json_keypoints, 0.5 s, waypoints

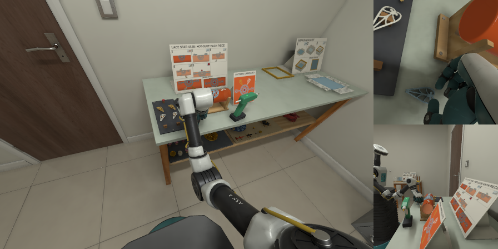R 565 -266 16, -21 0 -98, 90 -39 -19, 7, tips 18 31 107, 18 63 108, 7 43 74, -10 41 66, -22 39 60. Base. Camera 164 -32 506, 62 -27 -74, -34 -94 6
{"arm": {"points": [589.9, -265.9, 133.8, 552.5, -260.5, 19.1, 577.0, -271.3, 13.9], "thumb": [17.5, 30.9, 106.6], "index": [18.1, 63.2, 107.6], "middle": [6.5, 43.2, 74.1], "ring": [-10.0, 40.5, 65.9], "little": [-21.6, 38.9, 59.6]}, "base": [0.0, 0.0, 0.000]}

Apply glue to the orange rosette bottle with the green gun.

{"arm": {"points": [586.1, -266.4, 151.8, 548.9, -261.0, 37.1, 573.2, -271.7, 31.9], "thumb": [17.5, 31.0, 106.7], "index": [18.2, 63.4, 107.6], "middle": [5.7, 43.4, 73.4], "ring": [-10.0, 40.6, 66.0], "little": [-21.4, 38.7, 59.5]}}
